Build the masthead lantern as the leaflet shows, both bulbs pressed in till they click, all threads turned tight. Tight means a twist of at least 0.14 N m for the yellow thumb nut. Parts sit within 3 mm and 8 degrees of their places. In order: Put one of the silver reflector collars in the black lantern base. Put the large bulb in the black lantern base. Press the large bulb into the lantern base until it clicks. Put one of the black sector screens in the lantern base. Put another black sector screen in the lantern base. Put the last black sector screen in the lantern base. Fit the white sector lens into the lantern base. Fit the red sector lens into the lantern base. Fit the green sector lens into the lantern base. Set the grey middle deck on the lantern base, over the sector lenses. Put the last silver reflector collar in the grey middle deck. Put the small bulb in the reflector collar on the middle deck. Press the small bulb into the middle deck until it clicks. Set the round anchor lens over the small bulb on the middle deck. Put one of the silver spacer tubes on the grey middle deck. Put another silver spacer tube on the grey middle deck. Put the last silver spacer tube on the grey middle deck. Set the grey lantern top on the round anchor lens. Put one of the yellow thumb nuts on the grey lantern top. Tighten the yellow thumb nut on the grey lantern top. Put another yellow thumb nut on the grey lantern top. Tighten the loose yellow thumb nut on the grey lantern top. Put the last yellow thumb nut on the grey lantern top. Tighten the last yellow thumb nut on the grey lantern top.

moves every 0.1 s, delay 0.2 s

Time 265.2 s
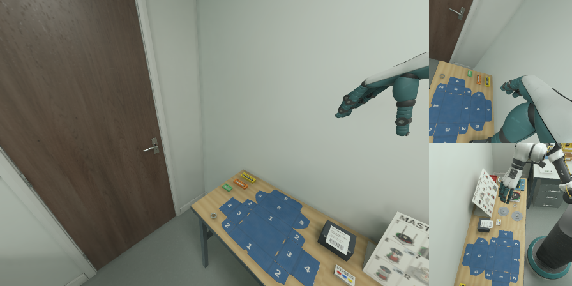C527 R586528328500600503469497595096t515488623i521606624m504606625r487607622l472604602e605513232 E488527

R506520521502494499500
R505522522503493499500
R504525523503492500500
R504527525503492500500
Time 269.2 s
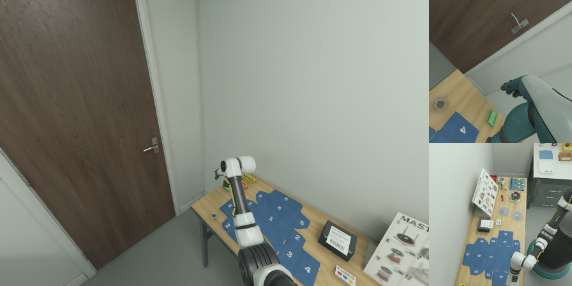C527 R509634392512597521426495567096t515488623i521606624m504606625r487607622l472604602e524620295 E488527

R481496494
R484496495499499498500
R487496496
R491496496
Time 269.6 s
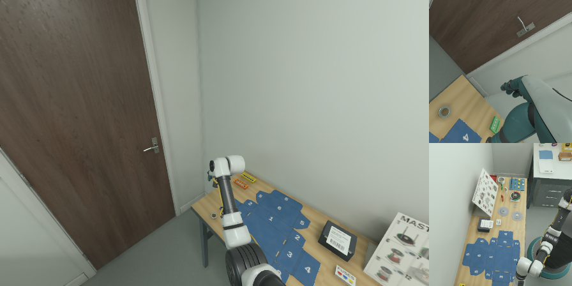C527 R501633390515597520424498565096t515488623i521606624m504606625r487607622l472604602e516618295 E488527

R494498497
R497498498500500499500
hold
hold
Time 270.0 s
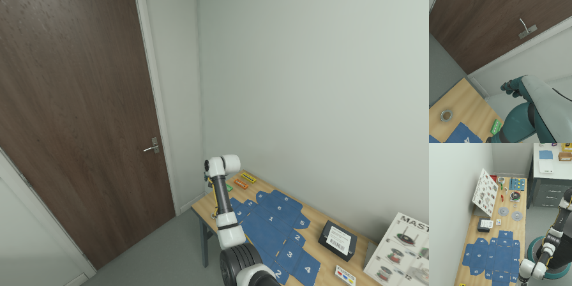C527 R497633389516597520424500565096t515488623i521606624m504606625r487607622l472604602e513617294 E488527

hold
hold
R499498498
R498497497
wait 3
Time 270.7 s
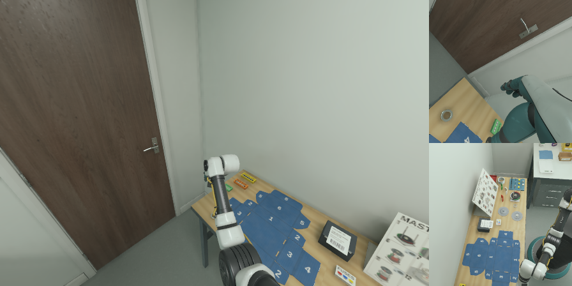C527 R497632389517597519424500565096t515488623i521606624m504606625r487607622l472604602e513617294 E488527

hold
Ri499500500m500495500r500499500
Ri497500500m500471496r500482501l500495503
Ri496500500m501447477r501452490l503467506
Ri495500500m502449460r502439461l507440489
Rm502471456r502458450l507444459
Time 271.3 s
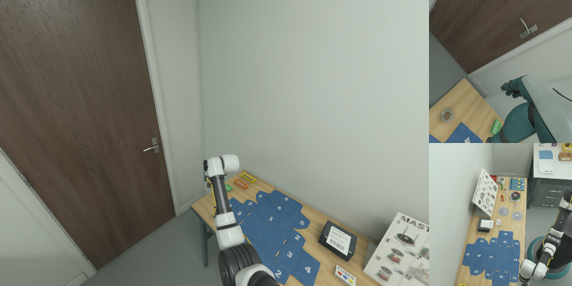C527 R496632388517597519424500565096t515488623i520606624m504595625r487601622l472603603e512617294 E488527

Rl502473455
Rm500499490r501498482l501496474
Rm500499497
Rr500500498l501500498
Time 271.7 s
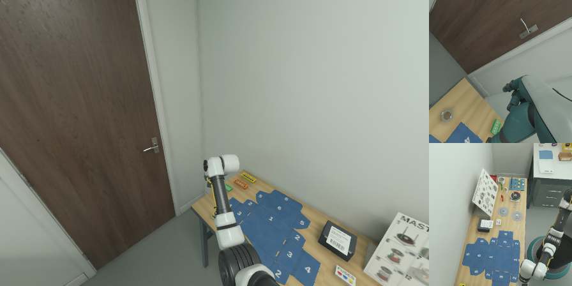C527 R496632388517597519424500565072t515488623i515605624m506544577r490540574l479537570e512617294 E488527

Rr500500498
R499505499500499500500t500512502i500483502l500501497
R500517499500498500500
R500534499500496500500t500513501i500486501l500500498
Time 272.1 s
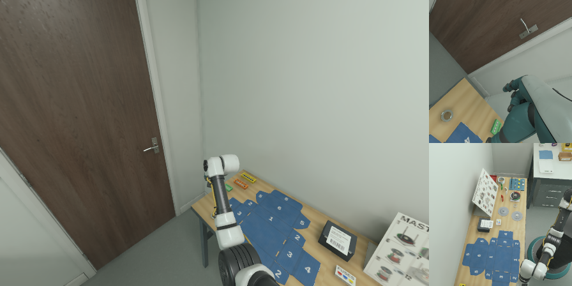C527 R496632388517597519424500565072t515488623i515605624m506543574r490540568l479539562e512617294 E488527

R500548499501495500500t500510500i500490500
R499559498501494500500t500509499i500492499
R499563498501494500500t500509499i500497499
R499566499500495500500t500504500i500495500r500500499
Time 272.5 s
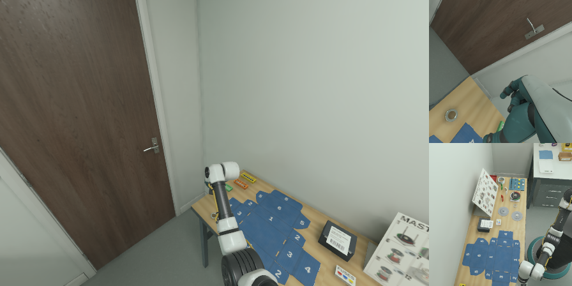C527 R497645389516597520421500561046t515504625i515586626m506543574r490540566l479539560e515621291 E488527

R500565499500496500500t501522497i502476496m500500498r500501498l500500498
R499555499501497501500t500507500i501492500m500500499r500500499l500500499
R499543499t500498500i500507501m500500501r500500501l500500501
R499526499501499500500i499514502r500500501
